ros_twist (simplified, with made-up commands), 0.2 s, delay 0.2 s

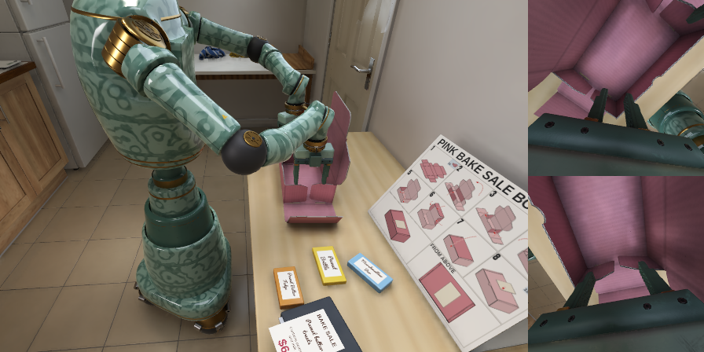R 478 -195 88, 1 1 -100, 100 -7 1, 77. L 459 -19 119, 5 -7 -100, -92 -40 -2, 30. Base. Camera 258 -898 603, 9 82 -57, 100 -9 1

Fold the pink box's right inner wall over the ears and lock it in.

right_twist: {linear: {x: 0.000, y: 0.000, z: 0.000}, angular: {x: 0.00, y: 0.00, z: 0.00}}
right_gripper: {position: 0.078}
left_twist: {linear: {x: 0.039, y: 0.045, z: 0.007}, angular: {x: -0.14, y: -0.13, z: 1.02}}
left_gripper: {position: 0.030}
cmd_vel: {linear: {x: 0.000, y: 0.000}, angular: {z: 0.00}}
